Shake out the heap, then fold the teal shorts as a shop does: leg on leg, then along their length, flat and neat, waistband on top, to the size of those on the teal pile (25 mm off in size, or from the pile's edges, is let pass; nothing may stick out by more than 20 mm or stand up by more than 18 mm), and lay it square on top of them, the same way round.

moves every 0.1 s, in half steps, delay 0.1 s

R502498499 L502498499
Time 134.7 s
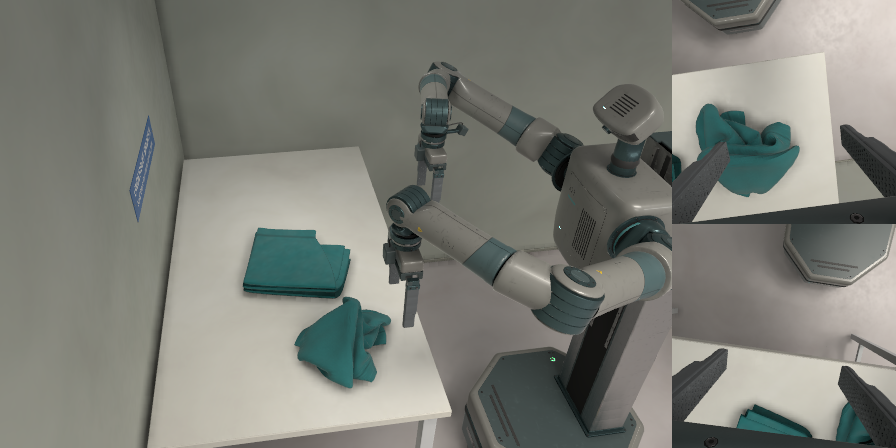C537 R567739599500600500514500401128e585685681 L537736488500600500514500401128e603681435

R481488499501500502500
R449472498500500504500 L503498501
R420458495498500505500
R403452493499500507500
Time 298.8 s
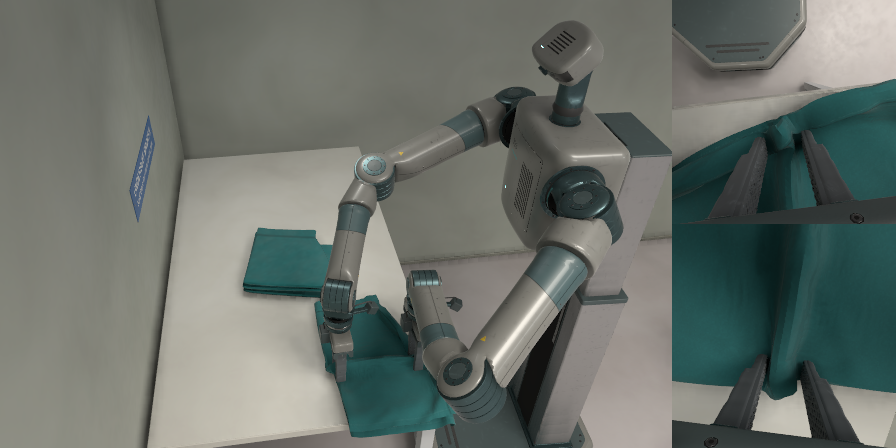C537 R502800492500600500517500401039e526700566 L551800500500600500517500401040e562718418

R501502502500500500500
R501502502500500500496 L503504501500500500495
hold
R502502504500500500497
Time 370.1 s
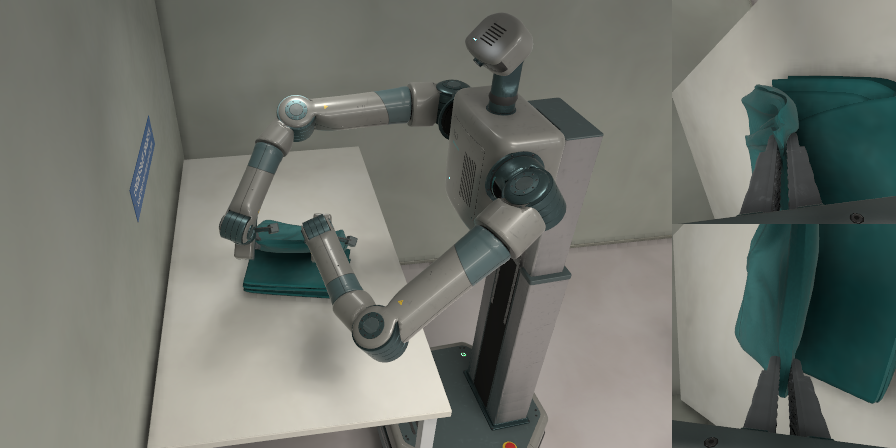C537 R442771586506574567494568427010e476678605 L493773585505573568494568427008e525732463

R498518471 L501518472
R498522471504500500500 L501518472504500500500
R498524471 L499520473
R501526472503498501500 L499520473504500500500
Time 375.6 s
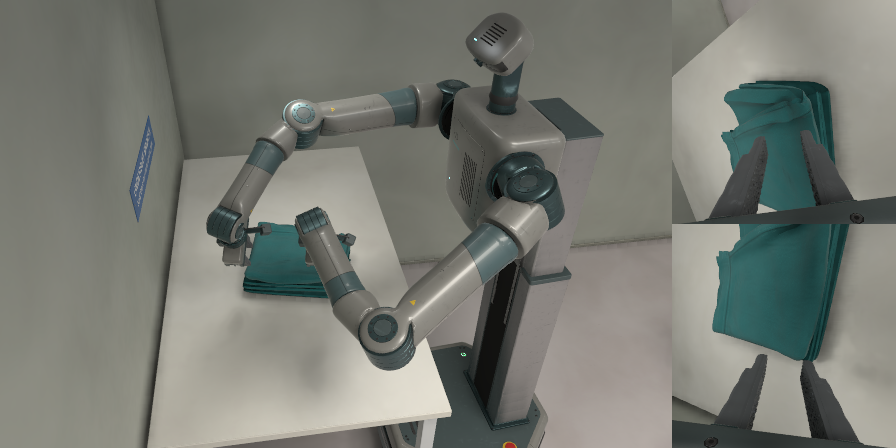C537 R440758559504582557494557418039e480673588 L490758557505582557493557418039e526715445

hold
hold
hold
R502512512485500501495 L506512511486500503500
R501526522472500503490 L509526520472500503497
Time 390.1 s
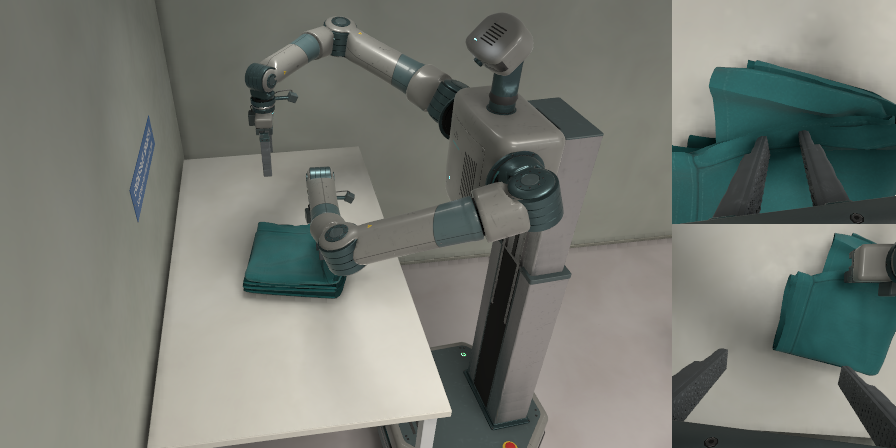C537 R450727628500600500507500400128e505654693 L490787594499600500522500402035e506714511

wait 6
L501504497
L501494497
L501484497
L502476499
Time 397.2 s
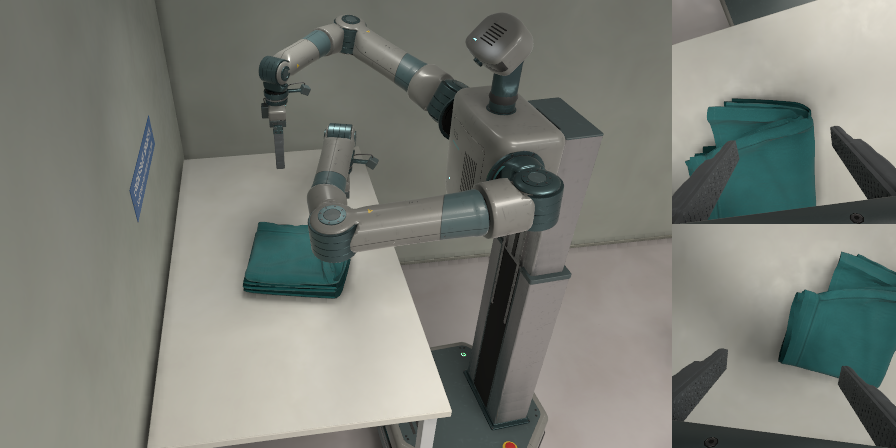C537 R460724635499600500509500400128e513655701 L504742572499600500502500400112e501685489

R558480537500496500500 L526442395499492498505
R558480537 L528442395499490498500
R561480538502496499500 L529442394499490498505
R560480536 L528442396497490499500e536444401
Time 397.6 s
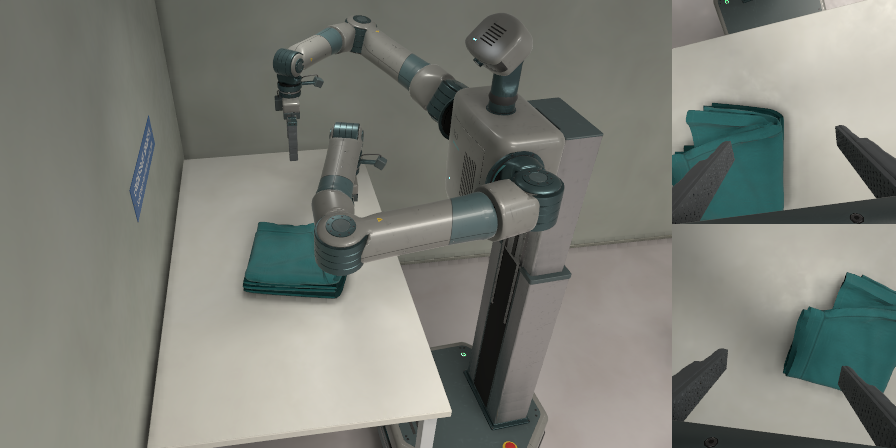C537 R469721641499600499511499401128e521657708 L508733555500600500507500400122e504679473

R560480536502496499500 L527442397498492501506e542442400
R558482537 L527442397498492501500
R556482536499496498500 L527446402499492498500
R541486526 L521460430499494498500
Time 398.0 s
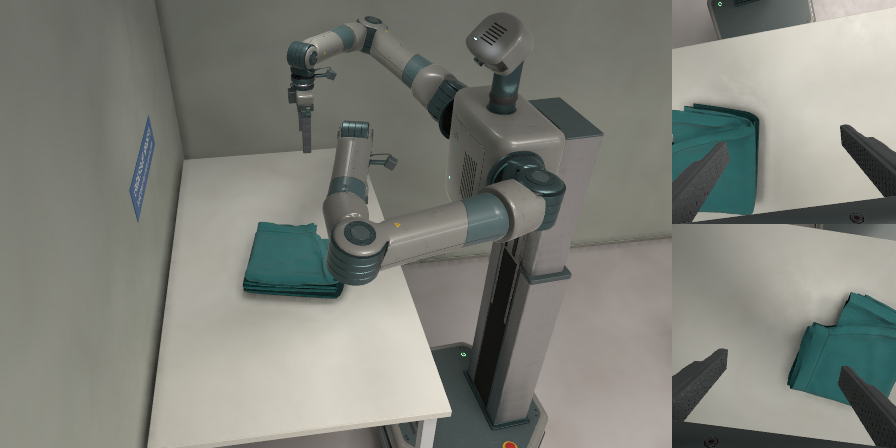C537 R478718648499600500513500401128e530660714 L512724538499600500512500401128e511670456

L512478459
hold
hold
hold
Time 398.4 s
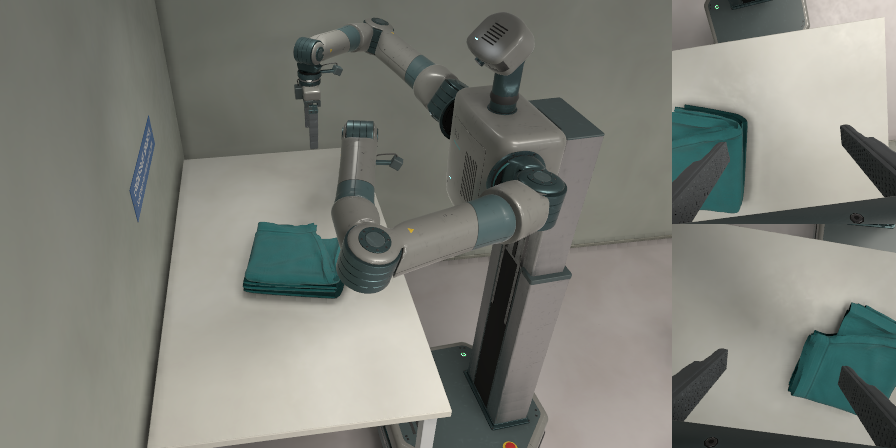C537 R482717650500600499514499401128e535662717 L513720531500600500514500401128e515667448

hold
hold
hold
hold
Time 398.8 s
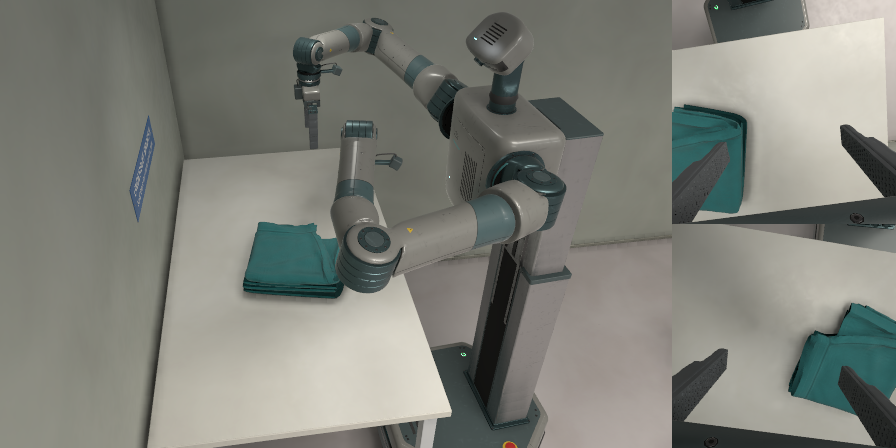C537 R482717650500600499514499401128e535662717 L513720531500600500514500401128e515667448

hold
hold
R504498498
hold
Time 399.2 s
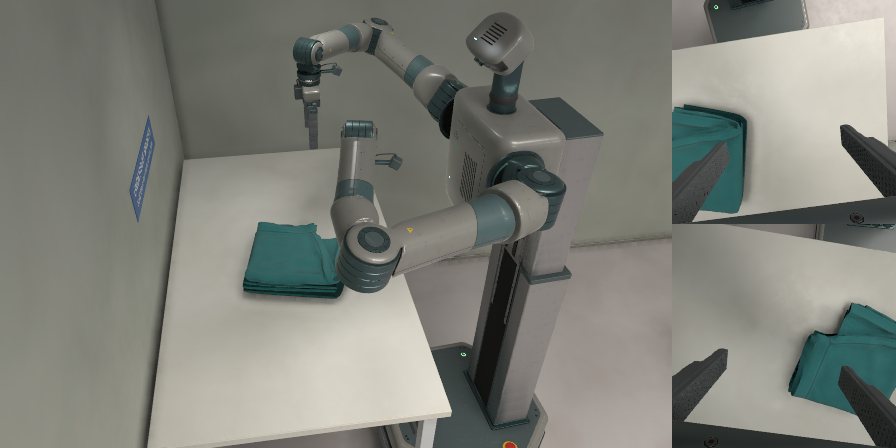C537 R482717650500600499514499401128e535662717 L513720531500600500514500401128e515667448

hold
hold
hold
hold
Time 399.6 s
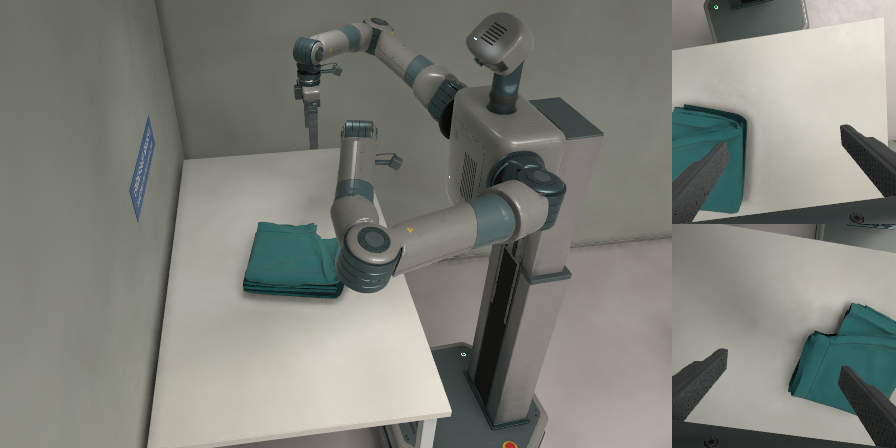C537 R482717650500600499514499401128e535662717 L513720531500600500514500401128e515667448

done
